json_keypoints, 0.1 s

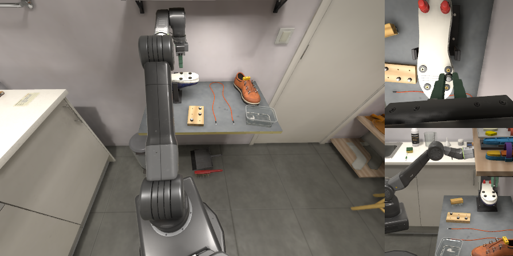R 716 -272 205, 0 0 -100, 97 -23 0, 15. Camera -94 -30 608, 61 -24 -75, -36 -93 0
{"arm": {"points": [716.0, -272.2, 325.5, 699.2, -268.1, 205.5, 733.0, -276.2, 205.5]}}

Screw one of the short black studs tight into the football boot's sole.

{"arm": {"points": [716.3, -273.2, 325.5, 706.5, -270.6, 205.5, 725.9, -275.3, 205.5]}}
